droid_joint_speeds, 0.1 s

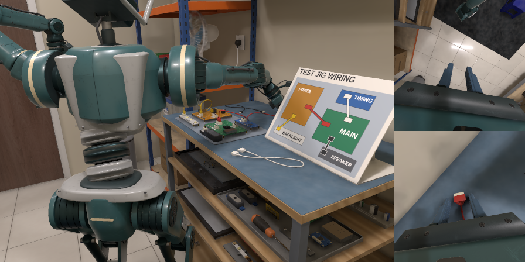R joints 82 44 -101 34 -119 76 96, 549 -635 18, -8 -62 -78, -99 12 0, 43. L joints 5 132 8 123 132 -79 75, 315 326 242, -1 0 -100, -71 70 1, 30. Torso joints 334. Base. Camera -809 -331 424, 94 10 -33, 9 -99 -4

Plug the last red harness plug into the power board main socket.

[0.01, 0.06, 0.00, 0.12, -0.02, -0.01, 0.08, 0.61, 0.01, 0.00, -0.01, 0.00, 0.00, 0.00, 0.00, 0.73, 0.000, 0.000, 0.000, 0.00]
